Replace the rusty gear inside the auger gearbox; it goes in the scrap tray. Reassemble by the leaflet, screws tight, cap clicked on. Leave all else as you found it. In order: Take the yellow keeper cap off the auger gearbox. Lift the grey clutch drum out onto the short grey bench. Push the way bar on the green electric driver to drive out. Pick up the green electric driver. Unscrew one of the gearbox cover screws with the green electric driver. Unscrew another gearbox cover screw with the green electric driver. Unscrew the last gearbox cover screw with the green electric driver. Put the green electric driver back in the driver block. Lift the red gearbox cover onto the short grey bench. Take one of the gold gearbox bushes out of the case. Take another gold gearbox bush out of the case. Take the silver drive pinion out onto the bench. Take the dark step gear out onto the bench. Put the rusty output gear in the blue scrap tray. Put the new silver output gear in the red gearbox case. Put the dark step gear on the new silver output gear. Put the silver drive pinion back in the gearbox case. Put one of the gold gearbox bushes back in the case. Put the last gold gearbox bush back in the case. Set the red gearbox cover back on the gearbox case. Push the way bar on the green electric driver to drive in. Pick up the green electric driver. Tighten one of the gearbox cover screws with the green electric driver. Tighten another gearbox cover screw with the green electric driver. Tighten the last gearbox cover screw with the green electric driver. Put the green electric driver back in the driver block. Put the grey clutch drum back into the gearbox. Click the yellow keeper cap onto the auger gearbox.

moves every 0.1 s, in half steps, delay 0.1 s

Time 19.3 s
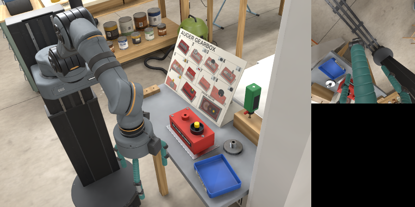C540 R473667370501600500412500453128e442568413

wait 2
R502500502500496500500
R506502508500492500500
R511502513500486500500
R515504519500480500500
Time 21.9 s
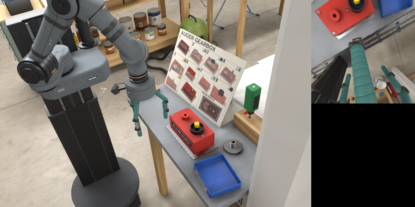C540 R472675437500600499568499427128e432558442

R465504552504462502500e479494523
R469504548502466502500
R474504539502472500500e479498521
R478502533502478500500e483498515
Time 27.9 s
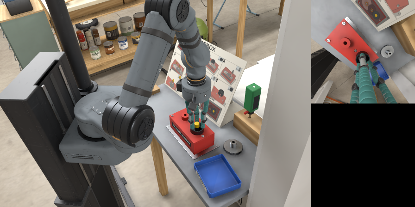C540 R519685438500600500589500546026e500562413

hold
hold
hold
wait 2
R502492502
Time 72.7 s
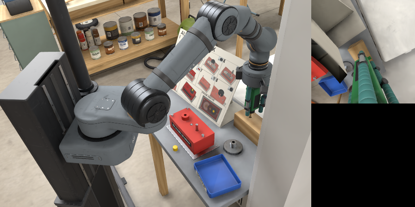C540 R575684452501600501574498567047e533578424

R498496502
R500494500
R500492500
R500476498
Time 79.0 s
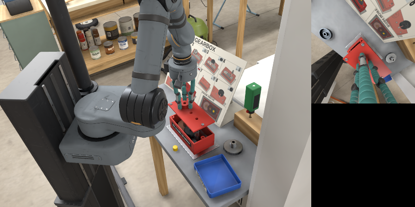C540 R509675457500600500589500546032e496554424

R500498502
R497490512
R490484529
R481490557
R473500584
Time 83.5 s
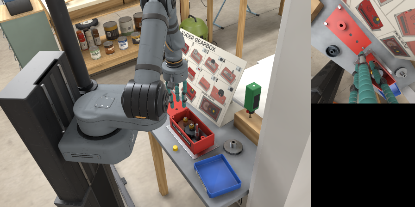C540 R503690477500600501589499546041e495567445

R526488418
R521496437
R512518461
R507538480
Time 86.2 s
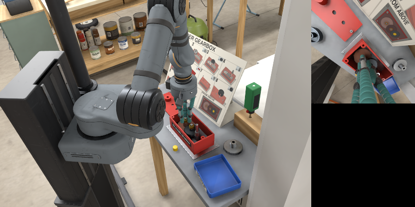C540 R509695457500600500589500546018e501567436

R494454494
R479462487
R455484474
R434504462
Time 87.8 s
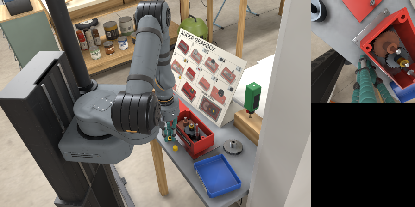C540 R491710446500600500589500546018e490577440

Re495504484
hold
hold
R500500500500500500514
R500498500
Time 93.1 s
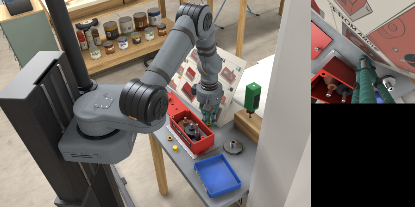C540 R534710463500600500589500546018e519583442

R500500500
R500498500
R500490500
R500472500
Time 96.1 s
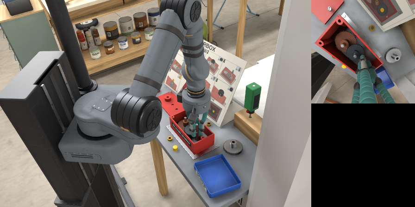C540 R519698438500600500589500546016e509568425

hold
R500480500
R500456500
R500432500
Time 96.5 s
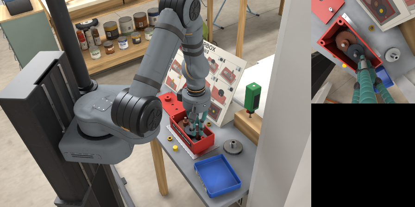C540 R519695438500600500589500546016e508566424

R500418500
R500412500
R498418496
R489446485
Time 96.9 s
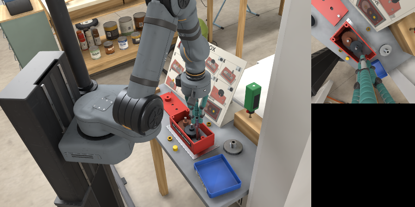C540 R519677438500600501589499546016e502554415

R476478471
R459508450
R446532435
R444550435500500502500e477524477
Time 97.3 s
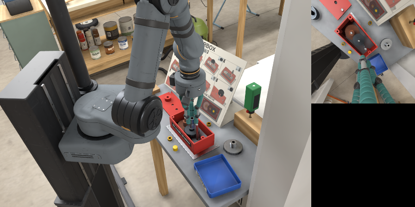C540 R513674430501600500589499546016e496549407

R453562447e487538491
R470572468e511550519
R491580490
R502582502
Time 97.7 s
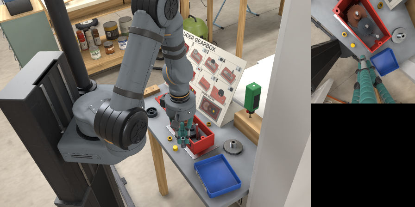C540 R504689421500600500589500546015e494556407

R500574500e537562546
R498550498e528544535
R498526498e513526519
R500510500e502510506
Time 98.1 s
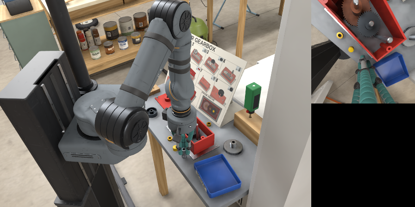C540 R504702421500600500589500546015e502570417

hold
hold
hold
R500500500500500500518
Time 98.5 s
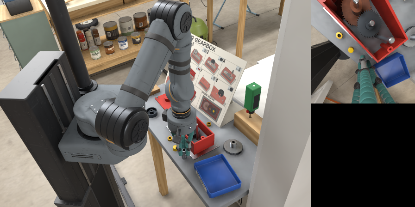C540 R504703421500600500589500546015e502571417

R500498500
R500496500
R500490500
R500470500
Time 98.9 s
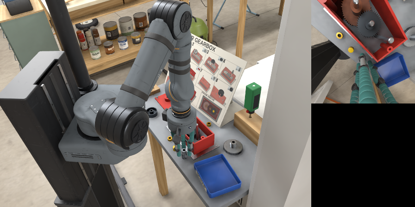C540 R504702421500600500589500546033e502570417

R502448502
R503434510e464446460
R507430522e460450456
R521438549e477464481
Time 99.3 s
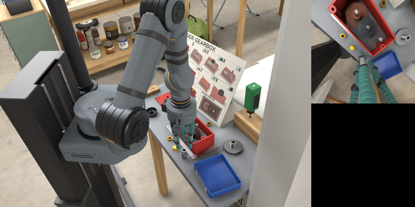C540 R505691422500600500589500546033e497561411

R532452576e494480508
R539466594
R537480594
R526508571
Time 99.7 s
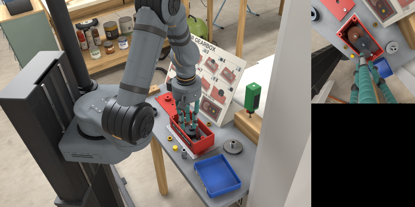C540 R511681436500600500589500546033e495556411

R517536545
R509562522
R502576506
R500564500
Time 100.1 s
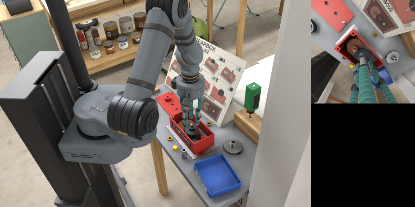C540 R515690447499600499589501546033e500563422

R500542500
R500520500
hold
hold
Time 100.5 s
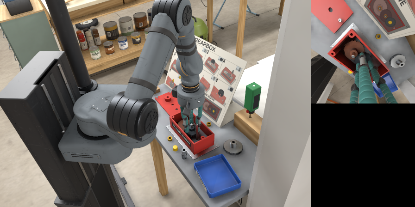C540 R515698447500600500589500546033e503571427

hold
hold
R500500500500500500466
hold
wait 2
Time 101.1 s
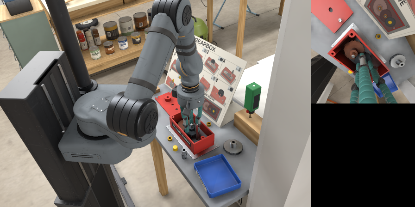C540 R515698447500600500589500546029e503571427

R500500500
hold
hold
hold
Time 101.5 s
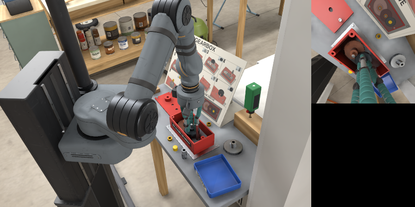C540 R515698447500600500589500546021e503571427

R500480500
R500458500
R500436500
R502422500
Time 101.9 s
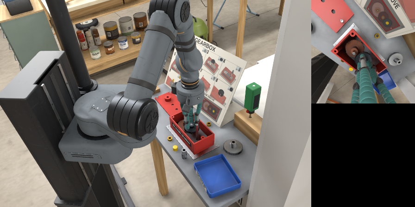C540 R514692447500600500589500546021e502567425

R502416500
R504418502
R516434501
R532458502
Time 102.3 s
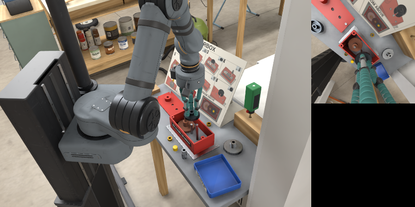C540 R515675447500600501589500546021e497556416

R556490503
R578518502
R590534499
R590542499
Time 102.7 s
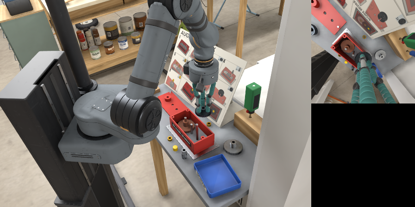C540 R529674447499600500589501546021e503557415

R576552500
R558562501e545558514
R532572500e535556518
R508576500e523552519
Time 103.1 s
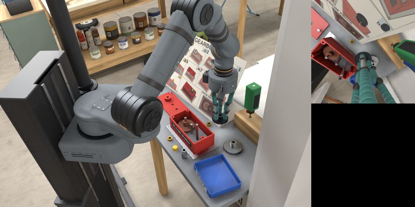C540 R544687447499600499589501546021e516568419

R498572502e515550517
R498562500e515544515
R500544500e515530515
R500524500e506520506
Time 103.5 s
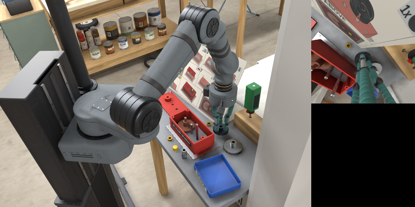C540 R544702447500600500589500546021e521579424

R498508500e502506504
Re500504500
hold
hold
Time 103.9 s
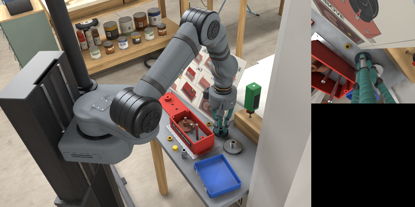C540 R544704448500600500589500546021e522581424

R500502500500500500514
R500500500
R500498500
R500490500
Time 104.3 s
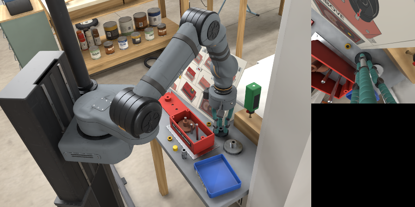C540 R544704448500600500589500546029e521581424

R500470500
R496450500
R482442505
R462444510
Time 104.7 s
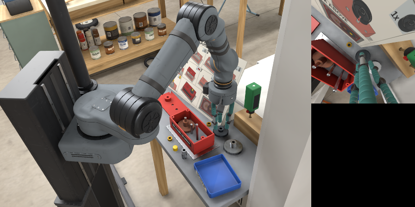C540 R543696448500600500589499546035e519576423

R433458520
R407472527
R394480532
R395486530
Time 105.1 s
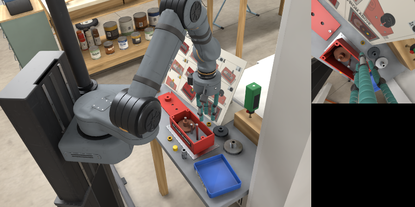C540 R527687452501600500589499546035e509567423

R413498525
R437512518
R464540510
R486562505
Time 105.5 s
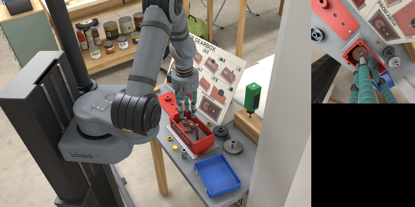C540 R510688457501600500589499546035e498564428

R496560502
R500542500
R500520500
hold
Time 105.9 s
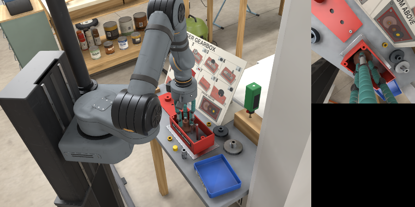C540 R509699457500600500589500546035e499572434

hold
R500500498500500500464
hold
R500500500
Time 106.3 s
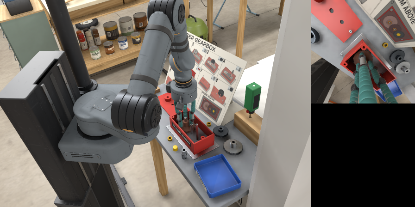C540 R509700457500600500589500546032e500573434

hold
hold
hold
hold
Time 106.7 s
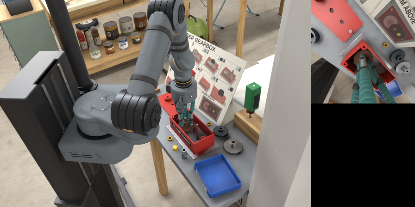C540 R509700457500600500589500546023e500573434

hold
R500480500
R500458500
R500436500
R502418500
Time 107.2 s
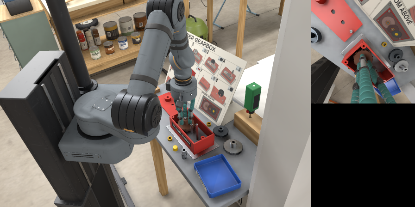C540 R509696457500600500589500546023e499569432

R502412500
R504418494
R508442471
R517464449
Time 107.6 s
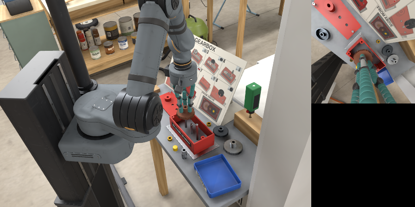C540 R509680457500600500589500546023e495558423

R526482424
R531494408e504492436
R531504402
R531508402
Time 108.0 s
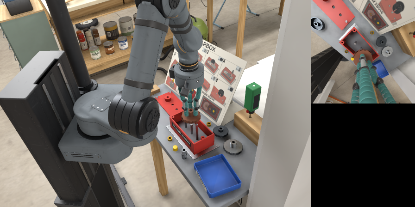C540 R515674441500600500589500546023e496553411

R533516404
R533524404
R531530404
R529532406
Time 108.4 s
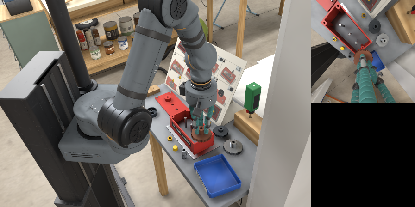C540 R522678420500600501589500546023e499554399

R529538410
R527546416
R521554439
R512560463
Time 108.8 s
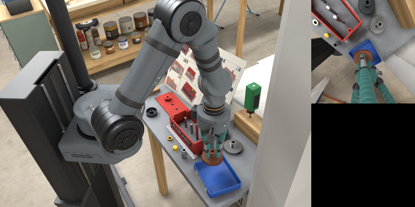C540 R529687401500600500589500546023e508559389

R505564486
R502560498
R500542502500500500500e518538507
R500522502e508524504
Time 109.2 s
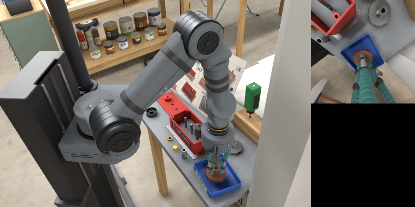C540 R531701395500600500589500546022e517570389

R498508500e502510500
hold
R500500500
hold
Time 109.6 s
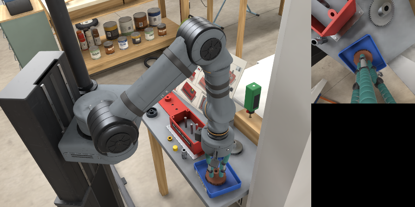C540 R531704396500600500589500546022e517573390

R500502500500500500513
R500500500
R500498500
R500496500
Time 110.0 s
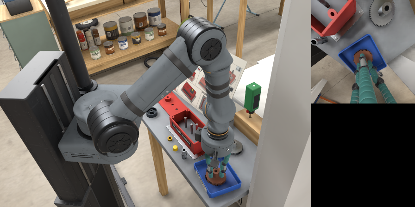C540 R531704396500600500589500546030e517573390

R500492500
R500478500
R502462504
R513458517
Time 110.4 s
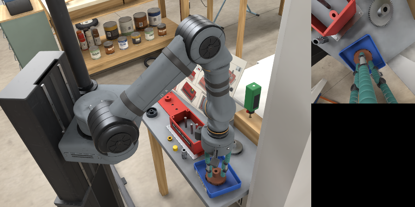C540 R531703396500600500589500546036e516571389

R524462535
R541470558
R554478577
R559486585
